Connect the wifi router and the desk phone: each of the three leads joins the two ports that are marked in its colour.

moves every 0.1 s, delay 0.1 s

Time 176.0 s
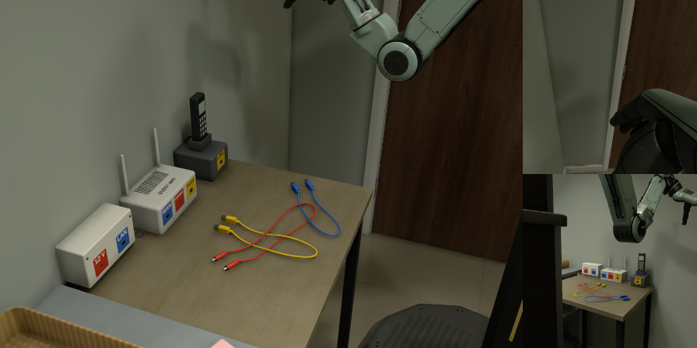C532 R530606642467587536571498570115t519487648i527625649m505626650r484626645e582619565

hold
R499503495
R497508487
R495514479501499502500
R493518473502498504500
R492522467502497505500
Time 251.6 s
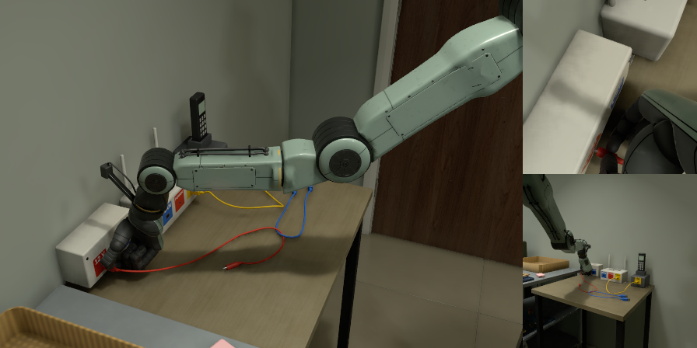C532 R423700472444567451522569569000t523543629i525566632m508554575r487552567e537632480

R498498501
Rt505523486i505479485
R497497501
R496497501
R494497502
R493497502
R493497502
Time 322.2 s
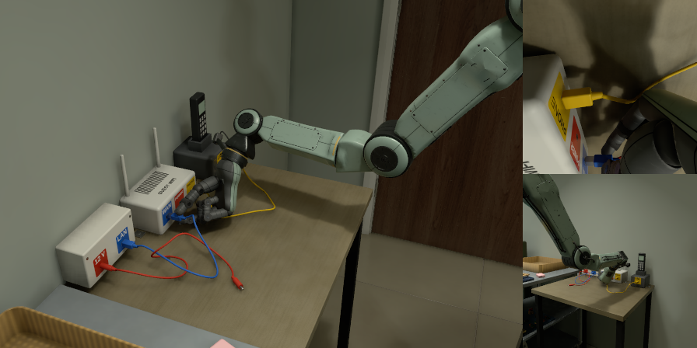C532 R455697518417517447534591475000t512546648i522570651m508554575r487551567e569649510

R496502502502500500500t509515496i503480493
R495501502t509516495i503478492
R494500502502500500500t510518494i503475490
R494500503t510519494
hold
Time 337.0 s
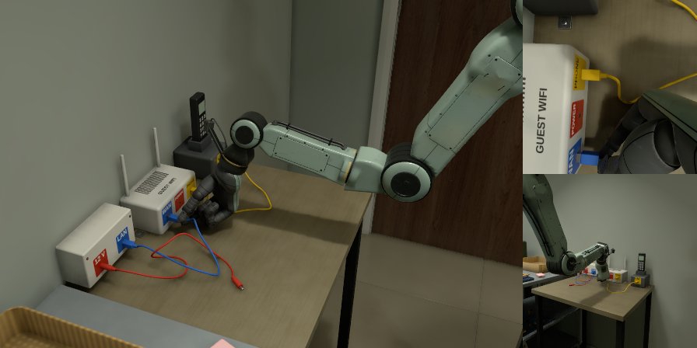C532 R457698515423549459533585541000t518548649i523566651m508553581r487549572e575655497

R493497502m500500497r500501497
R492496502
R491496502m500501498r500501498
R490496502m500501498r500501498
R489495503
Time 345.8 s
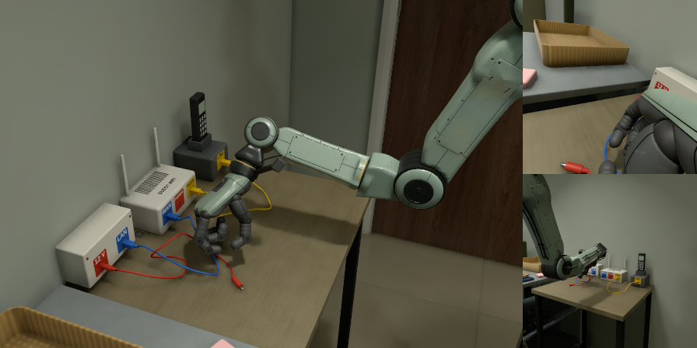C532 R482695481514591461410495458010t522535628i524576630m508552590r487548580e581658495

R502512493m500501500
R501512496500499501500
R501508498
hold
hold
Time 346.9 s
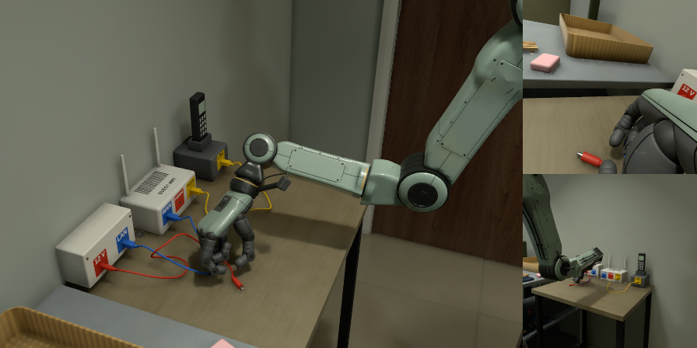C532 R485703475515593466415494447010t522536629i524577630m508553590r487548580e583658493

R504511494
R502508497
R501506498
hold
hold
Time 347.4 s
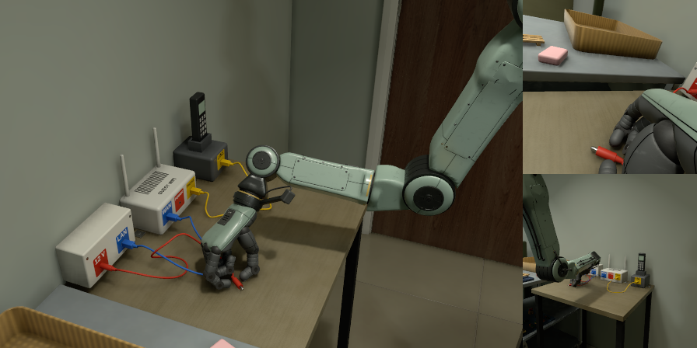C532 R487709472516593465415495447010t522536628i524577630m508553590r487548580e585659491

Rt500501500i500498500
R500502500t500504500i500495500
hold
Ri501495500
Ri501495500
Rt499501501i500495500
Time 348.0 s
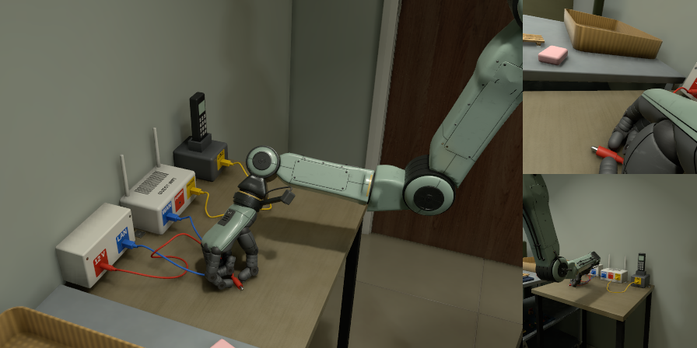C532 R487709472516593466415495447004t523539628i524573631m508553590r487548580e585659491

Rt499501501i500495500
Rt499503501i500495500
Rt500504501i501495500
Rt500504499i501496498m500500499r500500499
Rt501513494i503488493m500500496r500500497
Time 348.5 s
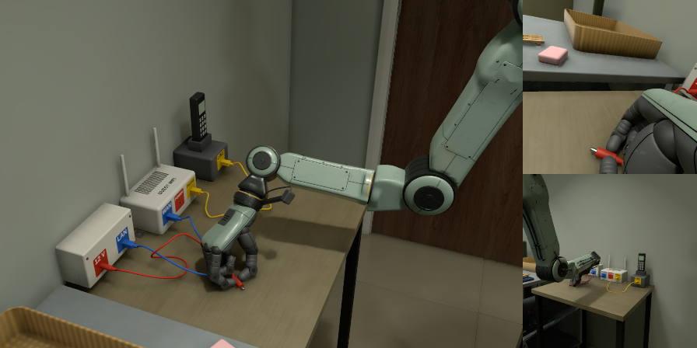C532 R487709472516593466415495447000t523541629i525566632m508553590r487548580e585659491

Rt502520489i504481487r500500496
Rt502522488i503479486m500500496
R500501499m500500496r500500496
Rm500500496
R500501500m500500496r500500497
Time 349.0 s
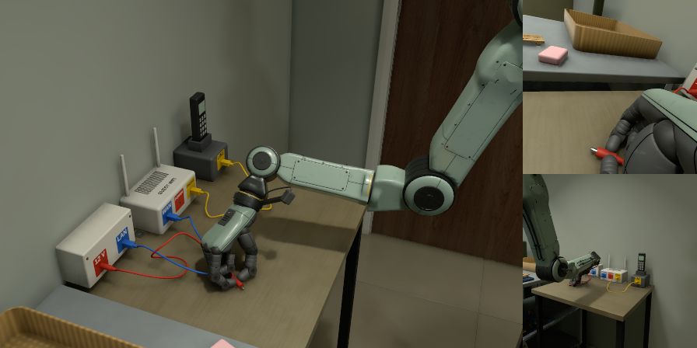C532 R487709472516593466415495447000t523542629i525565631m508553584r487549575e585659491

R500500500m500500496r500501497
R500498500
R500495500t503520489i504481487m500500497r500501497
R500491500t502516492i503484490m500500497r500501497
R500488500t501512494i502488493m500500497r500501497
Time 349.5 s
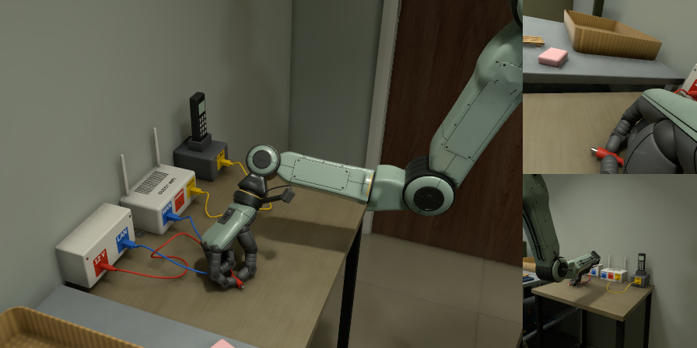C532 R487707472516593466415495447000t522542629i525565631m508553578r487550570e585659491

R500486500t501510495i502490494m500501497r500501497
R500486500r500501498
R500491500r500501499
hold
hold
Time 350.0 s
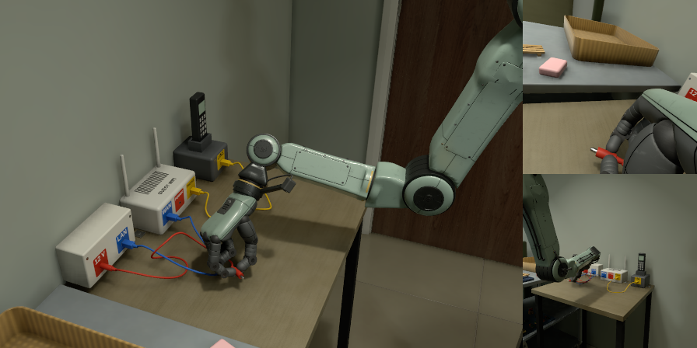C532 R487702472516593466415495447000t522542629i525565631m508554575r487551567e585659491

R499495504499502500500
R498491507499505500500
R498492508500509499500
R499495507500513498500
R499496507499515498500
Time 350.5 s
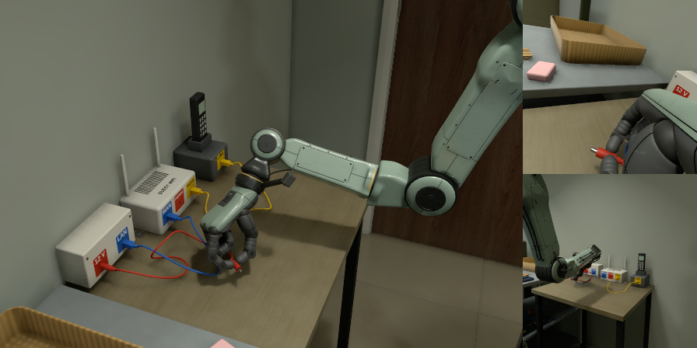C532 R486699474513592464411495454000t522542629i525565631m508554575r487552567e586659491

R498497508499517499500t501511494i502488493m500500501
R498498509499518498500t501511495i502489494
R498497509499518498500t501511494i502489493
R498498509499518498500t502514493i503487492
R498498509500518498500t502516491i504485490
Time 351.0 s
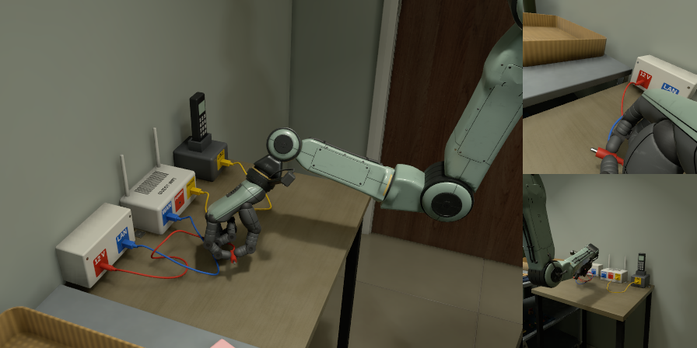C532 R485697479503591459401498488000t522542629i525565631m508554576r487552567e594662489

R498498510500518498500t502518490i504483488
R497498510499517498500t502520489i504481487
R497499511499518498500t503522487i505479485
R497498512500518498500
R497498512500518498500
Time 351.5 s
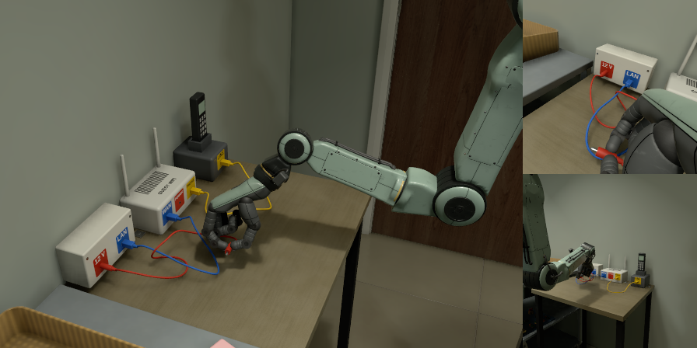C532 R483696484494590458402502519000t522543629i525565631m508554576r487552567e599663488

R497498512500518498500
R497499512499517498500
R497499512499518498500
R496499512500518498500t502520489i504481487
R496499512500518498500t502516491i504484489m500500499
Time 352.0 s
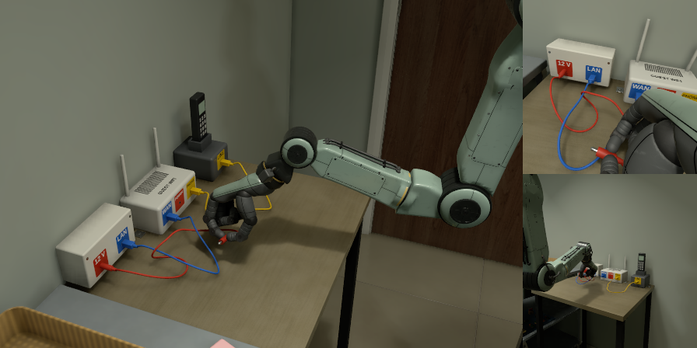C532 R481695492482590461416507554000t522543629i525565631m508554576r487552567e601663486

R496500513500518498500t502518490i504482488
R496500513499518498500t503520488i505480486
R496500513499518498500t503521487i505479485m500500501
R496500513500518498500
R495499512500518498500
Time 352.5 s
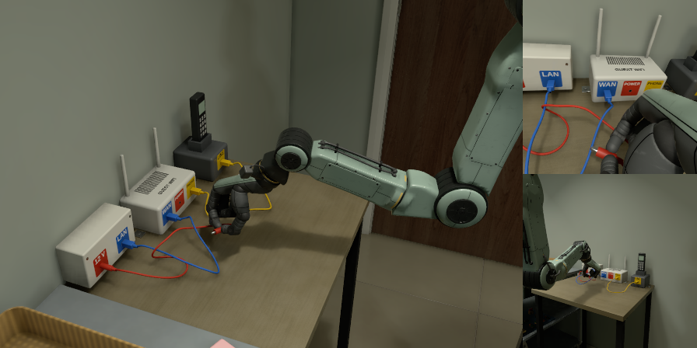C532 R478695499473590467440511579000t522543629i525565631m508554575r487552567e599663486

R495500512499517498500
R495501513499517497500
R495500512500518497500
R495500512500518498500
R495500512499518498500
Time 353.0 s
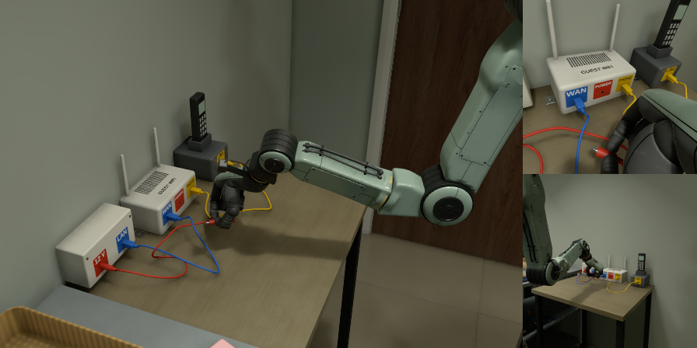C532 R475695507467591476471514595000t522543629i525565631m508554576r487552567e591661486

R495501512499518498500
R495501512500518498500t502519489i504481487
R495501511500518497500t503521488i505479486
R495501510499518497500t502519489i504481487
R494501511499517498500t503521487i505479485
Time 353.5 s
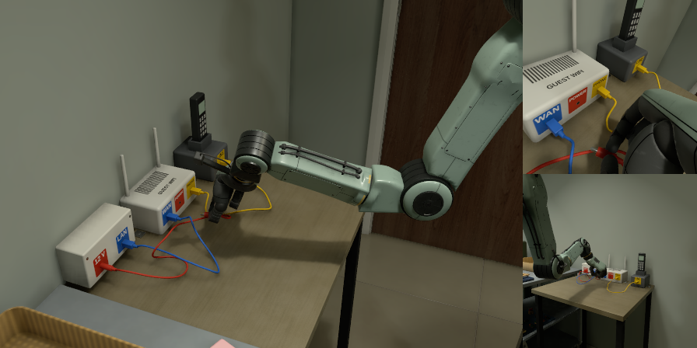C532 R472696513464592487505516599000t522543629i525565631m508554576r487552567e581658486

R494501511499517498500
R494502512499517498500
R493503513500516498500
R490505517500511498500
R487506520500507499500t502518490i504482488m500500499
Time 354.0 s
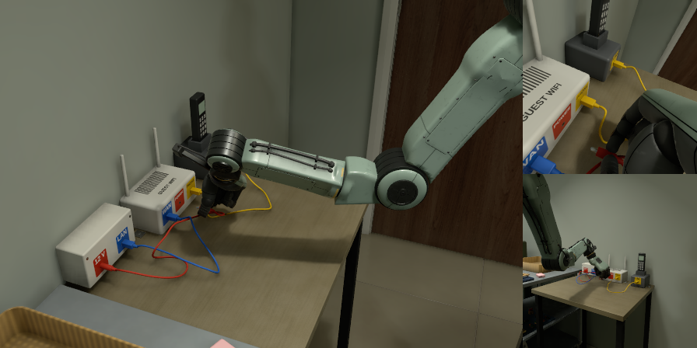C532 R469697521464593497536517592000t522543629i525565631m508554576r487552567e568652487

R488507517t502514493i503486492r500501499
R491507511t502515492i503485490r500501500
R495504504500500500500t502517490i504483488
Rt502517491i504483489
R500500500t501513493i502486492r500500499
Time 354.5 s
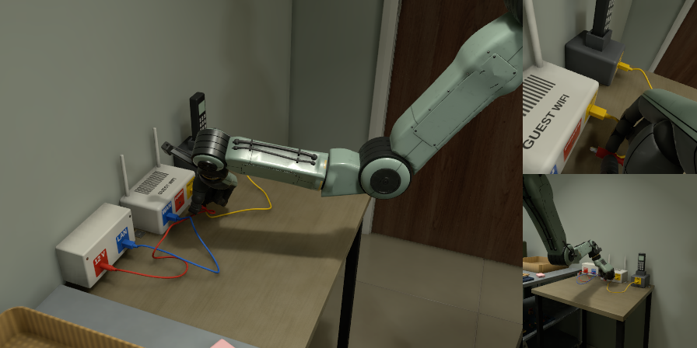C532 R464700527465594498540517590000t522543629i525565631m508554575r487553567e561648489

Rt501511495i502489494
R499500501r500499500
R496500502500499500500
R492500502499498500500
R490499503t502512494i503487493m500500501
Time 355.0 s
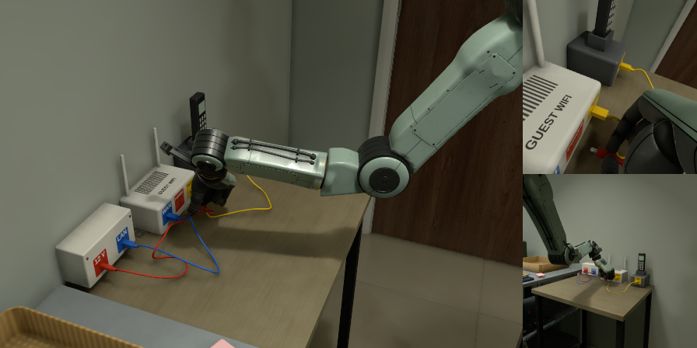C532 R463701528465594498539517590000t522542629i525565632m508554575r487552567e560647490

R491499504t502515492i503486491
R493500504t503517491i504484489
R494500504t503519490i504482488
R495501503500500500500t503521488i504480486
R496501503t503523487i505478485
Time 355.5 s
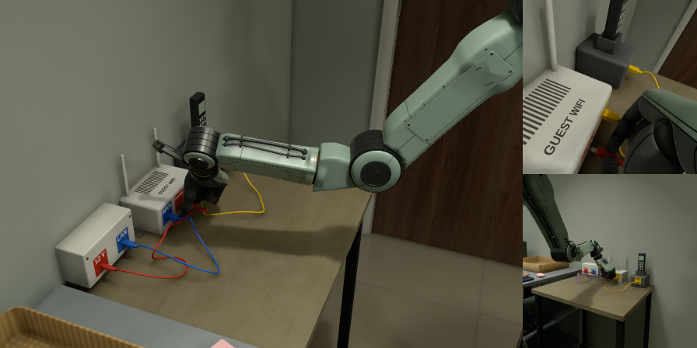C532 R459700529465594497539517591000t522542629i525565632m508554576r487552567e556645491

R497500502
R496500502
R496500502i505478484
R495500502
hold
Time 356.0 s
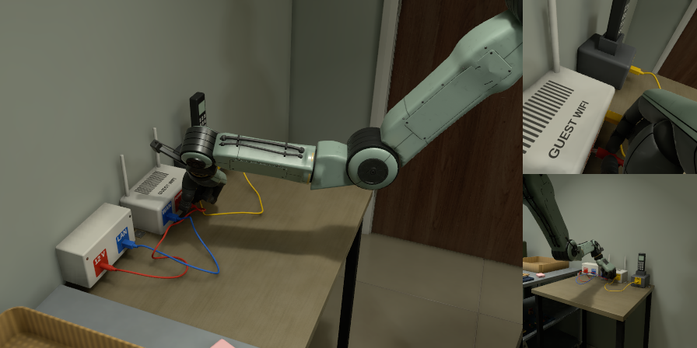C532 R458700529465594498539517590000t522543629i525565632m508554576r487552567e554643491

R496500502
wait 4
Rt504524486i505477484
R497500501i505477483
R496500502
R495500502
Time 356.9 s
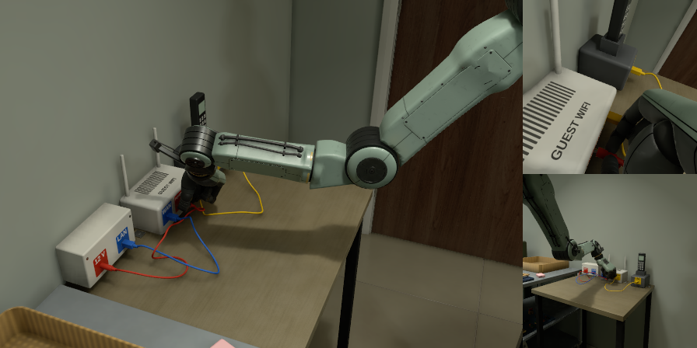C532 R457700530465594498539517590000t522543629i525565632m508554576r487552567e554643491

R494500502
R493500502
R492500503
R491500503
R492500502
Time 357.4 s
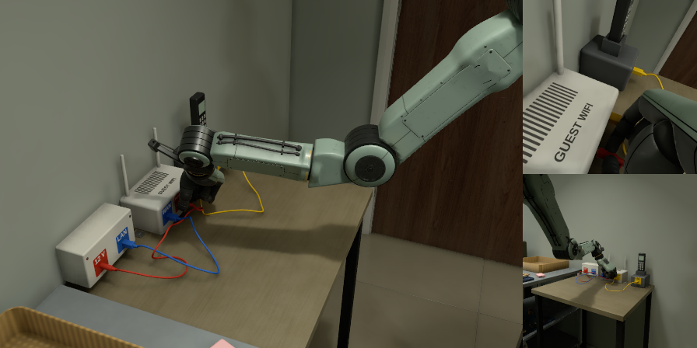C532 R456700530465594497539517591000t521543629i525565632m508554576r487552567e553642491

R492499502
hold
hold
R495500501t503513494i503487493
R497500501t501500500i500499500
